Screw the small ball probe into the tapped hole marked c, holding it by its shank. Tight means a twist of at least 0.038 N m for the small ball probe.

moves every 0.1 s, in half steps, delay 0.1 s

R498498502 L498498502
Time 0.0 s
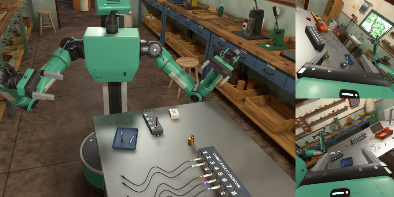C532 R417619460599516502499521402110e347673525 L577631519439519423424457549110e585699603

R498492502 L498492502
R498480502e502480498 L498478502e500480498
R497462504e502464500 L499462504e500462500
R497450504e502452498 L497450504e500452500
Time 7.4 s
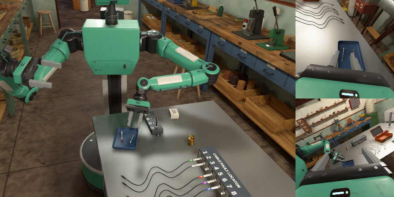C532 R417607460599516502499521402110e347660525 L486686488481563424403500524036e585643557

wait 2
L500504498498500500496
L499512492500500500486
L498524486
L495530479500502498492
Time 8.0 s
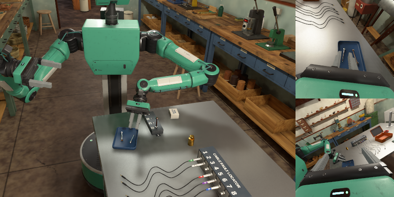C532 R417607460599516502499521402110e347660525 L486688487481563424403500524022e585644556

L495536477
L495534479
L498530488e491512495
L499524494e494510497
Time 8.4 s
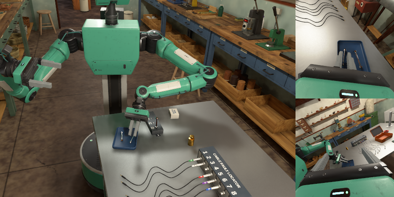C532 R417607460599516502499521402110e347660525 L485696482481563425403501525014e583648555

L500516498e496506497
L500510500500500502497
L500504502
hold
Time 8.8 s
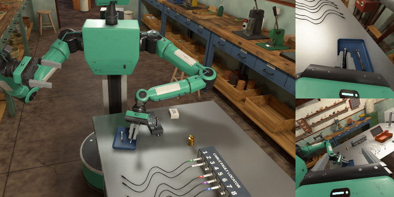C532 R417607460599516502499521402110e347661525 L485699481481563424403500525011e582649555

hold
L500500502500500498489
hold
hold
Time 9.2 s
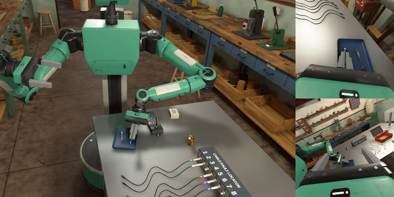C532 R417607460599516502499521402110e347661525 L485699481481563424403501525002e582649555

hold
L500494502502502500500
L502486502502502498500
L504472503507506493500
L505462505514510484500
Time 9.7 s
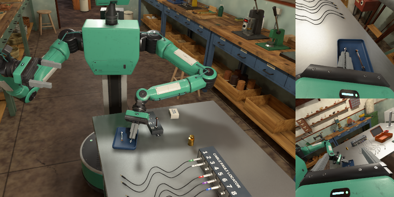C532 R417607460599516502499521402110e347661525 L485697482481565426404502527002e582647554

L508452511526516475500
L514448518535522467500
L520446527542526458500
L527450536547530452500e475404466
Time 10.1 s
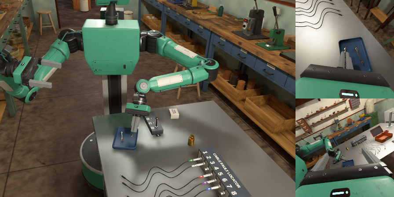C532 R417607460599516502499521402110e347661525 L488687485488583445411516543002e581630549

Re502496498 L534458543552532449500e468412467
L539464550554534449500
L543474555554534447500
L544482557554534447500
